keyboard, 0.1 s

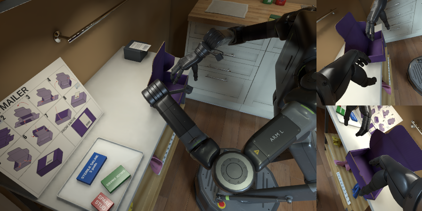R 140 615 795, -5 100 0, -96 -5 -28, 96, tips 15 -9 124, 21 102 125, 4 103 125, -13 103 121, -27 99 105. L 40 608 607, 17 98 10, 10 8 -99, 52, tips 15 -13 124, 21 -81 125, 4 -80 125, -13 -81 122, -28 -83 109. Base. Camera 1539, 1 70 71, 100 -2 0

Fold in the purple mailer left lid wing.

R> a9 f2 w6 i1 q6 L> a10 r1 w1 q6 l1 x1
